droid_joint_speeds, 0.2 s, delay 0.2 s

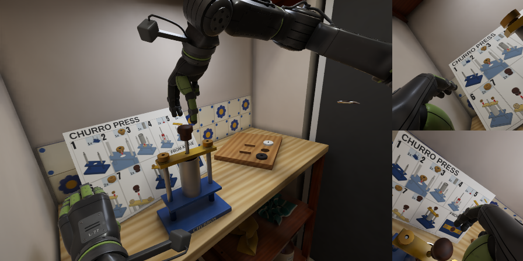R joints 117 -3 -91 81 80 -98 96, 474 94 302, 1 -2 -100, 96 -26 1, 71, tips 16 3 125, 24 89 126, 7 90 126, -10 40 63, -22 39 56. L joints -1 15 23 120 54 -43 -30, 511 319 131, 76 -14 -64, -63 11 -77, 96, tips 15 12 123, 21 -106 124, 4 -106 125, -13 -107 122, -28 -104 102. Torso joints 397. Base. Camera 143 383 407, 68 -66 -32, -72 -69 -9

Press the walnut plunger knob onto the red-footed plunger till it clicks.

[0.20, 0.65, -0.08, 0.76, 0.23, 0.04, 0.12, 0.27, 0.000, 0.000, 0.000, 0.000, 0.000, 0.000, 0.000, 0.000, 0.000, 0.000, 0.000, 0.000, 0.000, 0.000, 0.000, 0.00, 0.00, 0.00, 0.00, 0.01, 0.00, 0.00, 0.00, 0.000, 0.000, 0.000, 0.000, 0.000, 0.000, 0.000, 0.000, 0.000, 0.000, 0.000, 0.000, 0.000, 0.000, 0.000, -0.002, 0.000, 0.000, 0.00]
